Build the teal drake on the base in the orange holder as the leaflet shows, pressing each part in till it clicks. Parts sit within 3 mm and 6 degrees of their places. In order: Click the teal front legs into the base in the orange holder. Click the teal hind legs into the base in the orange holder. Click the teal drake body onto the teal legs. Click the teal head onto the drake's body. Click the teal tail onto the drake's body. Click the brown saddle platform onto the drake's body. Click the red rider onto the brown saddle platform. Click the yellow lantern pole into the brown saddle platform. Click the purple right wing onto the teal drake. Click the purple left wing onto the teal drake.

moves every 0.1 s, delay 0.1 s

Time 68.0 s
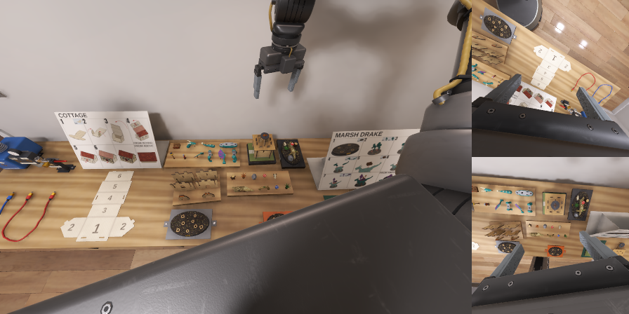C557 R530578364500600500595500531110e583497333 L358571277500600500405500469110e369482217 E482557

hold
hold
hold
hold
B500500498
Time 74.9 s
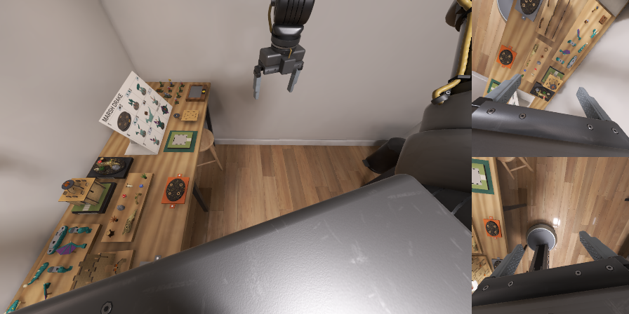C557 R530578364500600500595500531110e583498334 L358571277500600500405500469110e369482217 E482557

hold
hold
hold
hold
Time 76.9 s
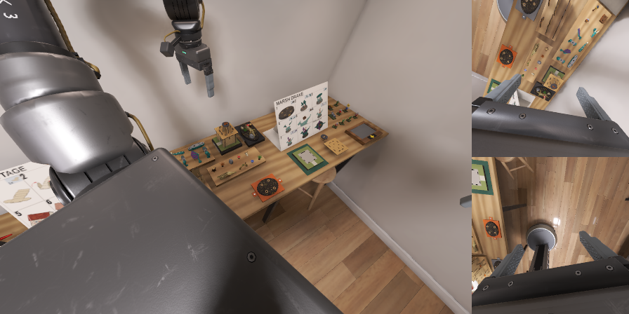C553 R632580259500600500568500427110e627499198 L480572378500600500432500573110e430483343 E547553

hold
hold
hold
hold
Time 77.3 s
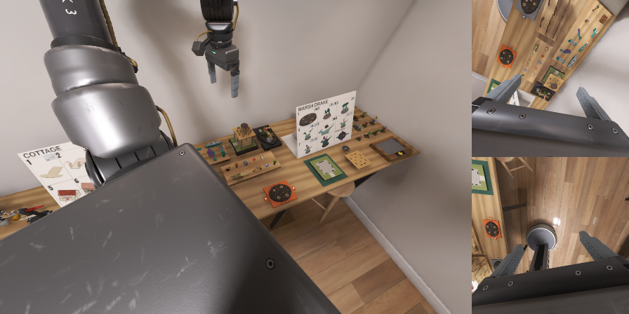C553 R633580251500600500564500423110e625499190 L489572379500600500436500577110e437483347 E550553

hold
L499502499500500500470
L497505497e493508505
L493512493500501500500e486515510
L489520489500503500500e482518511
L483532486500504500500e479521510
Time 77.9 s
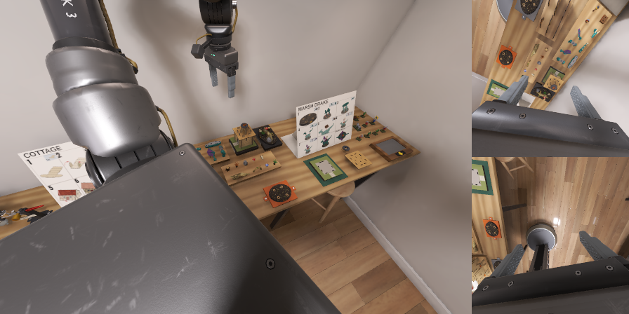C553 R633580251500600500564500423110e624499190 L487576378500600500437500578080e432488350 E550553

L478542483500504500500
L474550481500505500500
L472555482500506500500
L470559486500507500500
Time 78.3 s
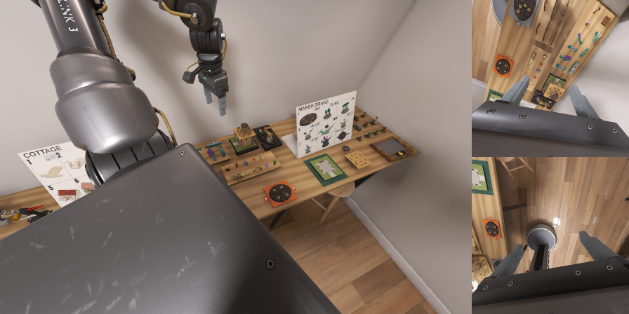C553 R633580251500600500564500423110e624499190 L478593371500600500442500582080e422500355 E550553

L470561491500507500500
L471562497500507500500
L471562502500506500500
L472561508500506500500
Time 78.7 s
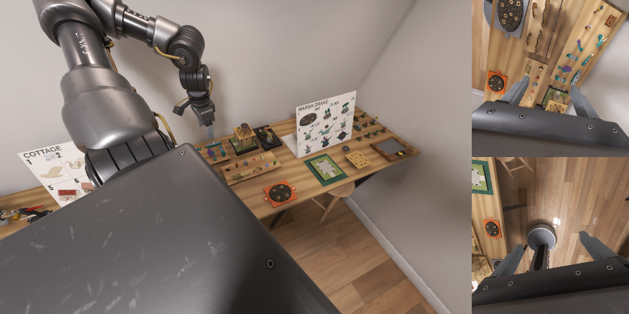C553 R633580251500600500564500423110e624499190 L467618368500600500451501587080e413521360 E550553

L473560512500506501500e489541506
L474560518501507501500
L475557522501506500500
L478552524501505500500
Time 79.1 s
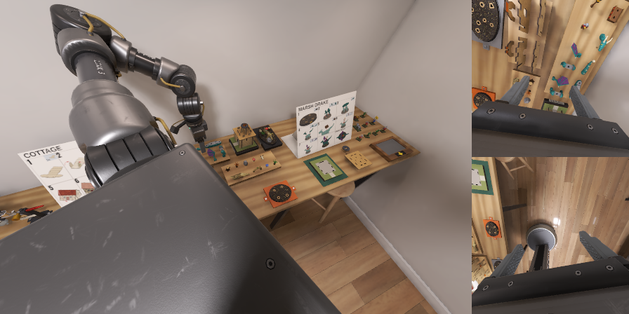C553 R633580251500600500564500423110e625499190 L456643373500600499459500591080e409537362 E550553

L480546525501504500500
L485536521501503500500
L489526517501502500500
L494514510
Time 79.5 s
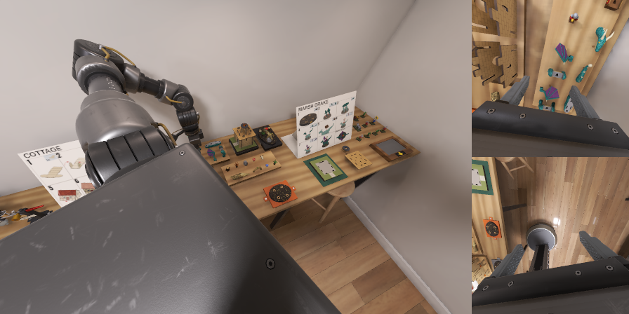C553 R633580251500600500564500423110e625499190 L449659381500600500463501593080e407549362 E550553

L497507506
hold
L500500501500500500500
hold
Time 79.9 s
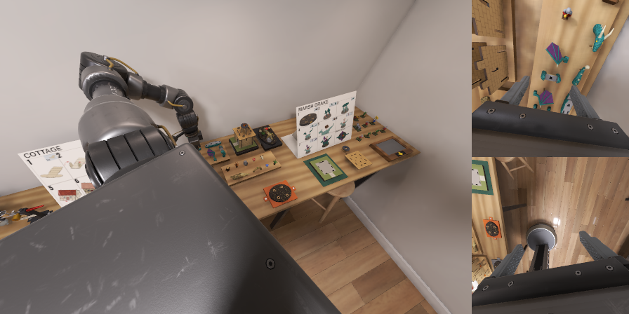C553 R633580251500600500564500423110e624499190 L447663384500600500464500593080e407554361 E550553

hold
L501502501500500500492
L502504501
L502510502
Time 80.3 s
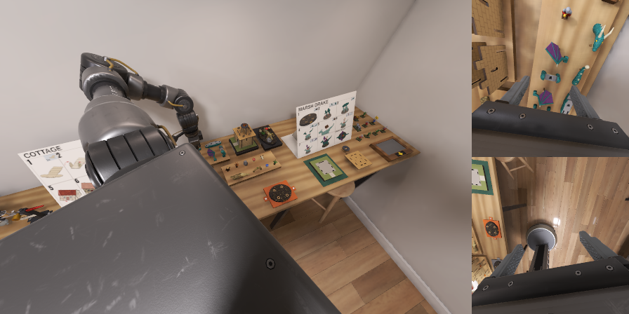C553 R633580251500600500564500423110e625499190 L448664384500600500464500593080e407555361 E550553

L502515502
L502522502
L502525502500500501500
L501525501
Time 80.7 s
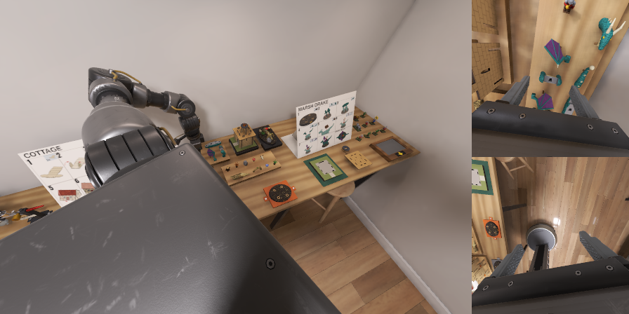C553 R633580251500600500564500423110e625499190 L448672385500600500464500593072e407566360 E550553

L501520501
L500513500
L500507500
hold
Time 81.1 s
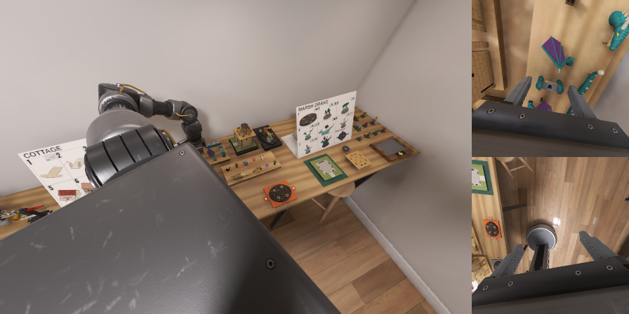C553 R633580251500600500564500423110e625499190 L449678385499600500464500593072e407573359 E550553

hold
hold
L500500500500500500460
L500500500500500500460
L500500500500500500460
